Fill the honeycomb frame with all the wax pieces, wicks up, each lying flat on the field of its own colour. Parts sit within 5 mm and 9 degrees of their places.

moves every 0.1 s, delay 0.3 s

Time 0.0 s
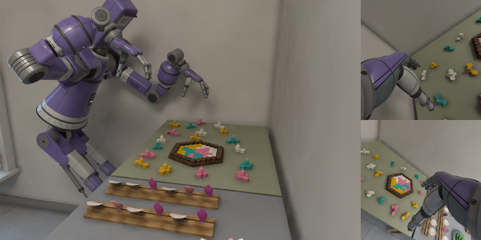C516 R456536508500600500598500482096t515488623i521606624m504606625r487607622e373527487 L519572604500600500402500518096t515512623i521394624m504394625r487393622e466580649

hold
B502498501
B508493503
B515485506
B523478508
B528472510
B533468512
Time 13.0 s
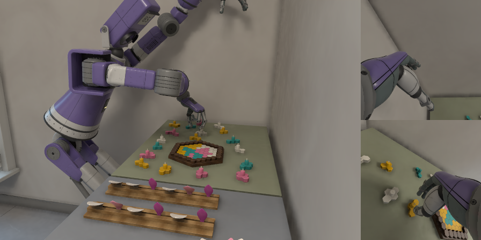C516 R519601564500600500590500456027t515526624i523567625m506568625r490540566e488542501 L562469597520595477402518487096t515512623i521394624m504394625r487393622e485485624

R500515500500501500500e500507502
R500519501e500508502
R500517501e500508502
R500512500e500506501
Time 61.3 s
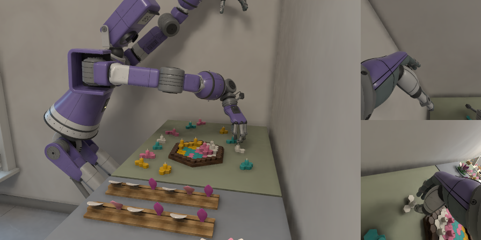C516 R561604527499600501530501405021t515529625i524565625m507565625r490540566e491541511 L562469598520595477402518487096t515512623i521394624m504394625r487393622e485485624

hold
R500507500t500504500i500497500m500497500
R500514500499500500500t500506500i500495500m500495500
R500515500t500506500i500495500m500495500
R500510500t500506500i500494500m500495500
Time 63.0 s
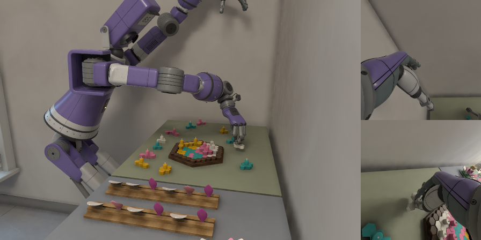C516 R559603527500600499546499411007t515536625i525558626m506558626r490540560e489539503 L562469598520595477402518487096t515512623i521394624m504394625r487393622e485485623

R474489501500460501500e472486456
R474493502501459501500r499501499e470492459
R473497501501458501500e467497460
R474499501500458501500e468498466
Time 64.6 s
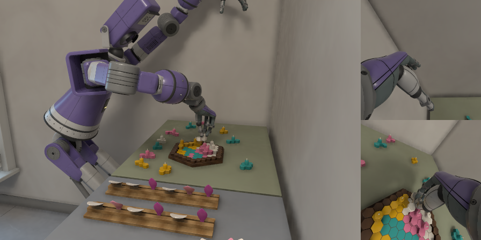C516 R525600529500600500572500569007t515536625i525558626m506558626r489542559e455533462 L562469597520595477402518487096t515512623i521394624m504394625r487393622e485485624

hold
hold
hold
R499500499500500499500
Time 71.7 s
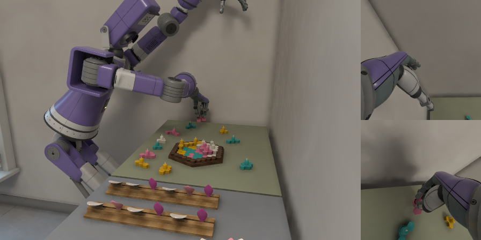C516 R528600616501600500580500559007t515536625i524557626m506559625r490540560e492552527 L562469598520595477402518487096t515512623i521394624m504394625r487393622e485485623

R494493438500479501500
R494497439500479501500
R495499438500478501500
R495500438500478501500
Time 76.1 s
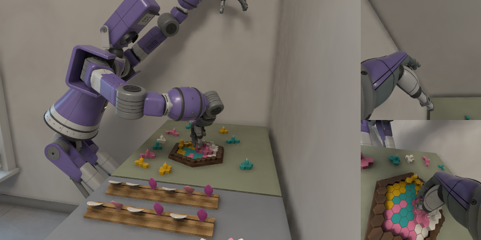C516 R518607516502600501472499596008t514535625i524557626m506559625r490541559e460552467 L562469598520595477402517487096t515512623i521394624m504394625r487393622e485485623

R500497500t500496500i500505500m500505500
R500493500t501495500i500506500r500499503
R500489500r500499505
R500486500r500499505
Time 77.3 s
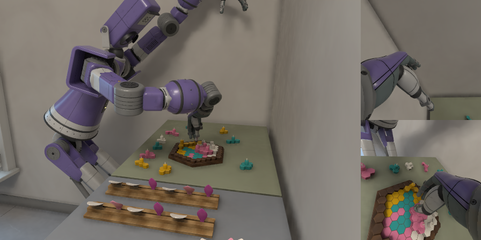C516 R513599519501600500469500595022t515528625i523565626m506565625r490540566e459549466 L562469597520595477402517487096t515512623i521394624m504394625r487393622e485485623

R450501521500490500500
R452501520501490500500
R458504517501492501500
R466508514500494501500
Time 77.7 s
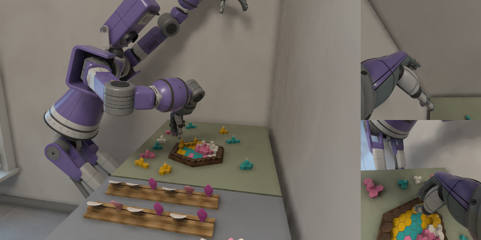C516 R492599528501600499455501589022t515528625i523565626m506565625r490540566e450548461 L562469598520595477402517487096t515512623i521394624m504394625r487393622e485485624

R478511509500496501500
R486513506501497501500
R493511503e499501500
R498507501500499500500
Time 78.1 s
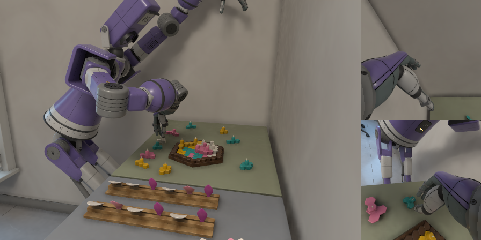C516 R477602534500600499447501585022t515528625i523565626m506565625r490540566e447550459 L562469598520595477402517487096t515512623i521394624m504394625r487393622e485485624

hold
hold
hold
R500508499t500504500i500496500m500497500
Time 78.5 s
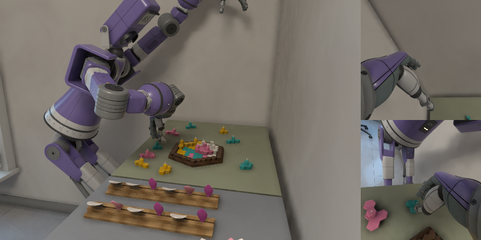C516 R475605534500600500445500584022t515528625i523565626m506565625r490540566e447550459 L562469597520595477402517487096t515512623i521394624m504394625r487393622e485485624

R500515499t500506500i500494500m500495500
R500515499t500506500i500494500m500495500
R500510500t500505500i500494500m500495500
Rt500505500i500494500m500495500
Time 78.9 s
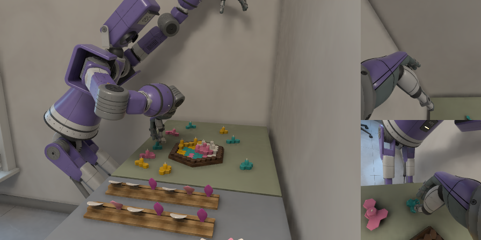C516 R475607534500600500445500584018t515530625i523563626m506564625r490540566e447551459 L562469598520595477402517487096t515512623i521394624m504394625r487393622e485485624

Rt500501500i500498500m500495500
Rt500505498i500497499m500499499
Rt501508497i499496498m500498498r500500498
R500497500r500500497
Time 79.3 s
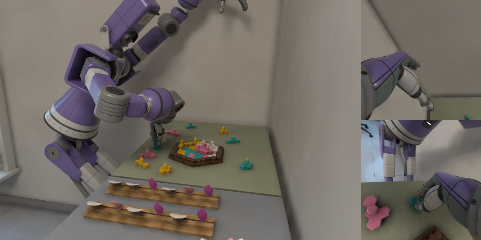C516 R475610534500600500445500584008t515534625i524557626m506558626r490540566e446552460 L562469598520595477402518487096t515512623i521394624m504394625r487393622e485485624

R501492500500501500500t500508498i499495499m500496499
R503485499500506500500r500500497
R506482498500512500500
R511478496500519500500r500500497
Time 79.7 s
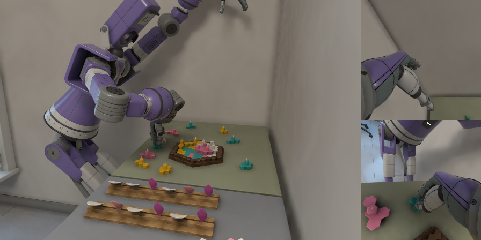C516 R476609534500600500446500584007t515535624i524557626m506558625r490540563e446552460 L562469597520595477402517487096t515512623i521394624m504394625r487393622e485485624

R515477495500525500500
R519479494500531500500
R521484493500536500500t501508498i499496498r500501499
R522489493500538500500
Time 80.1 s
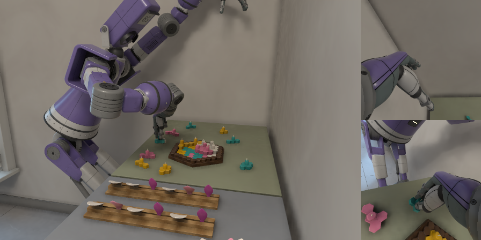C516 R480600533500600500469500595007t515535625i524556626m506558626r490540560e442548457 L562469597520595477402517487096t515512623i521394624m504394625r487393622e485485624

R522493493500539500500
R523496493500540500500e487491495
R522499493501539500500
R522500493500539499500
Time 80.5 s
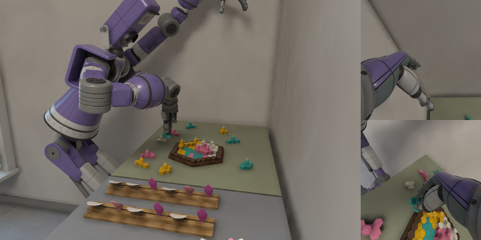C516 R489595530500600499523501597007t515535625i524556626m506558626r490541559e434544454 L562469597520595477402517487096t515512623i521394624m504394625r487393622e485485624

R522500493500539500500
R521500494500537500500
R520500494500536500500
R517500495500530499500
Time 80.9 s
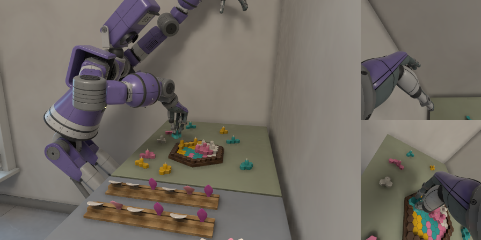C516 R498595527500600500571500571007t515535625i524556626m506558626r490541559e433543453 L562468597520595477402518487096t515512623i521394624m504394625r487393622e485485623

R513500496500523499500
R509505497500516500500
R506509499500510500500
R503510499500505500500
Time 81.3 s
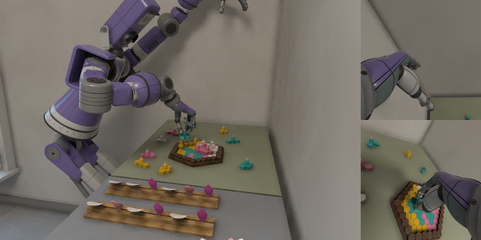C516 R505595524500600500594500534007t515535625i524556626m506558626r490541559e437545455 L562469597520595477402518487096t515512623i521394624m504394625r487393622e485485623

R501507500
R499504500
hold
hold
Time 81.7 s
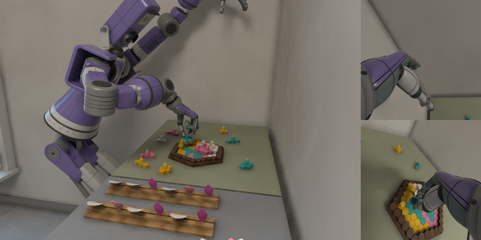C516 R507598524500600500597500525007t515535625i524556626m506558626r490541559e439547456 L562469597520595477402518487096t515512623i521394624m504394625r487393622e485485623

hold
R500501500
R500503500
R500505500500499499500
R500506501
R499506501
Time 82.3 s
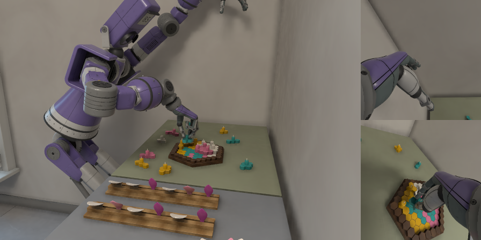C516 R507599524500600500597500525007t515535625i524556626m506558626r490541559e439548456 L562469597520595477402518487096t515512623i521394624m504394625r487393622e485485624

R499506501499499500500
R499506500499499499500
R500506500
R500506500e500497499
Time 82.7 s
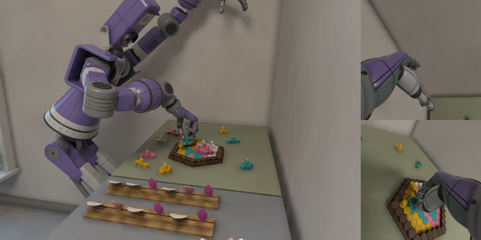C516 R507601524501600500597499526007t515535625i524556626m506558626r490541559e439548456 L562469597520595477402518487096t515512623i521394624m504394625r487393622e485485624

R500506500e501498500
R500506500
R499506501t502507498m500496498
R499505501
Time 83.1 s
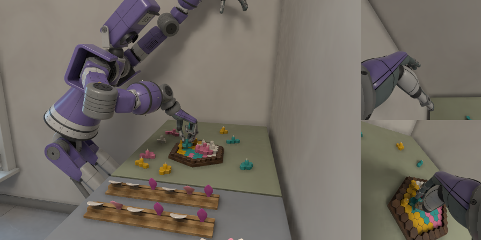C516 R507604524502600499596498527007t515535625i524556626m506558626r490541559e439548456 L562468597520595477402518487096t515512623i521394624m504394625r487393622e485485624

R499505501
hold
R500502500
hold
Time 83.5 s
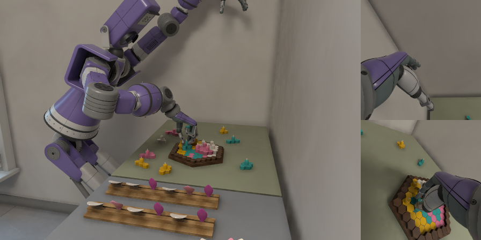C516 R506606524502600499596499527007t516535625i524556626m506557625r490541559e439549456 L562469597520595477402518487096t515512623i521394624m504394625r487393622e485485624

hold
hold
Rt500504499i499498499m500498499
R500501500t500499500i500499500m500499500
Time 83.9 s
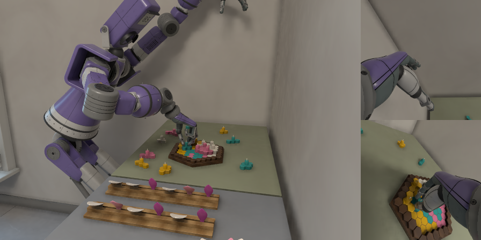C516 R506607525502600499596498527007t516535625i524556626m506557625r490541559e439550456 L562469597520595477402518487096t515512623i521394624m504394625r487393622e485485624

Ri500501500m500501500
Rt500498500i500502500m500502500
Rt500498500i500503500m500503500
Rt500497500i500503500m500503500
R500497500t500495500i500507500m500506500r500499503
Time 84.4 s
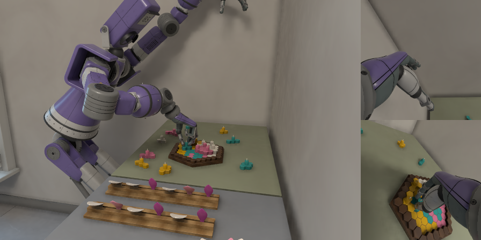C516 R506607525502600499596499527011t516533625i524558626m506559626r490541559e439550456 L562469597520595477402518487096t515512623i521394624m504394625r487393622e485485624

R500493500r500499505
R500488500r500499505
R500486500t499500500r500500504
R500485500500500501500
R499487499500499501500
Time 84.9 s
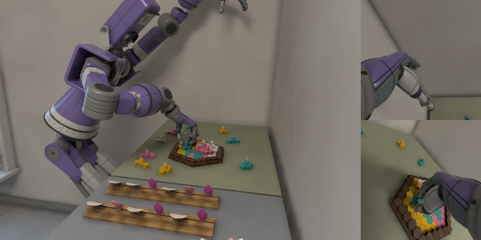C516 R506605525502600499596499527022t516528625i524565626m506565626r490540563e439549456 L562469597520595477402517487096t515512623i521394624m504394625r487393622e485485624

R494491495500494501500
R487495489500489501500
R479497482500482501500
R471499476500476501500
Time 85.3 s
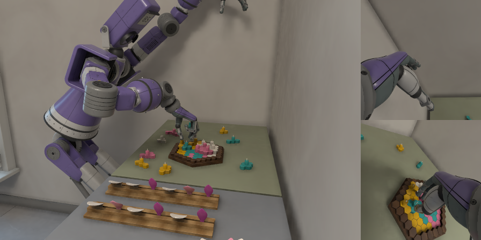C516 R506600524501600499596499528022t515528625i524566626m506566626r490540566e437546455 L562469598520595477402517487096t515512623i521394624m504394625r487393622e485485624

R466500472501472501500
R464501470501470500500
R464501468500469500500
R463500468500468500500
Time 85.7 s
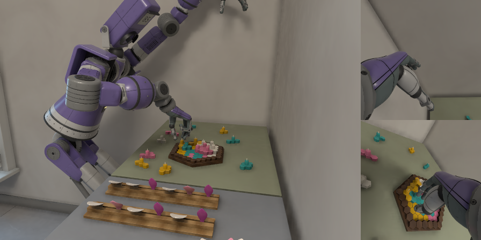C516 R496599516500600499584501554022t515528625i524566626m506566626r490540566e420539451 L562469597520595477402517487096t515512623i521394624m504394625r487393622e485485624

R462500468500468501500
R461501468500467501500
R464503471501469501500e483497503
R470506475501474501500
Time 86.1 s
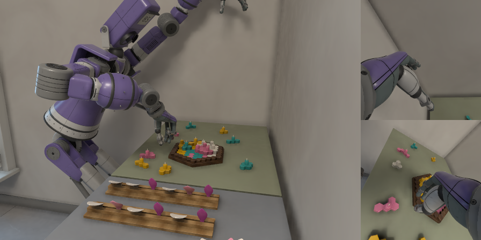C516 R482599505501600499557500582022t515528625i524566626m506566626r490540566e407533452 L562469597520595477402517487096t515512623i521394624m504394625r487393622e485485624

R477510481500481501500
R485514488499488502500
R491513493499493501500
R497509497
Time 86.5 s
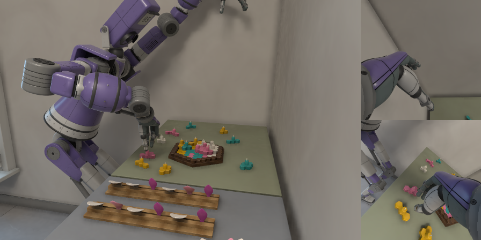C516 R467600492501600501515499599022t515528625i524566626m506566626r490540566e398531453 L562469597520595477402518487096t515512623i521394624m504394625r487393622e485485623

R499505500500499501500
hold
hold
R500501500t500503500i500497500m500499500
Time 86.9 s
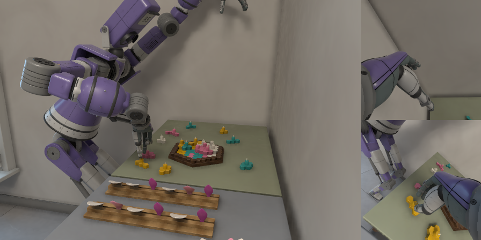C516 R463605490500600500506500600022t515528625i524566626m506566626r490540566e399531453 L562469597520595477402518487096t515512623i521394624m504394625r487393622e485485623

R500508500t500507500i500493500m500494500
R500515500
R501514500t500507499i500493499m500494499
R500509500t500506499i500493499m500494499
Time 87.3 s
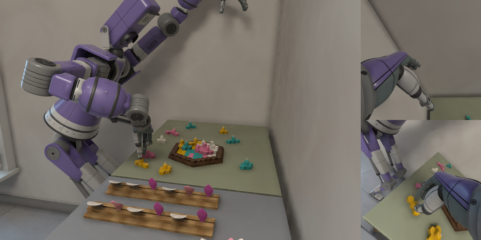C516 R463605490500600500506500600020t515530625i524564626m506565626r490540566e399531453 L562469597520595477402518487096t515512623i521394624m504394625r487393622e485485623

R500505500t500501500i499498500m500499500
Rt501506498i499498499m500499499r500500499
Rt501507498i499498499m500498499r500500497
R500500499
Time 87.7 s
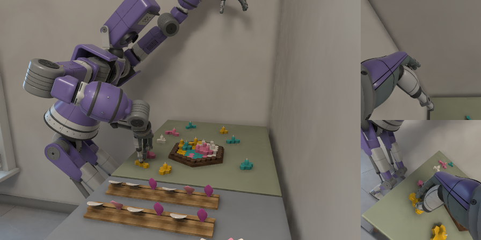C516 R464610490500600500506500600007t515535625i525557626m506558625r490540566e401532453 L562469598520595477402518487096t515512623i521394624m504394625r487393622e485485623

R500497500i499497499r500500497
R501493501r500500497
R507488504
R514484507
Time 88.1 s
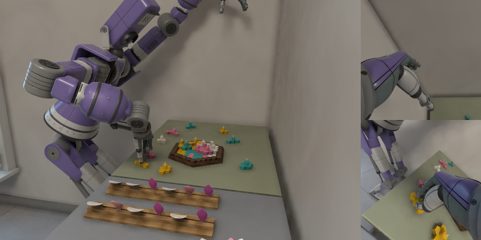C516 R463610490500600500506500600007t515536625i524558626m506559625r490540563e401532453 L562469597520595477402518487096t515512623i521394624m504394625r487393622e485485623

R524484511500501499500r499501499
R532486514
R540490518500502500500
R546494521
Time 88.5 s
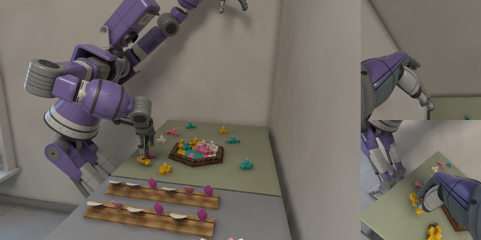C516 R468605492500600500506500600007t515536625i524558626m506559625r490540560e404533452 L562468597520595477402518487096t515512623i521394624m504394625r487393622e485485623

R547497522500501500500
R543499520500502500500
R536501517e536509506
R529502513500501499500e529505506
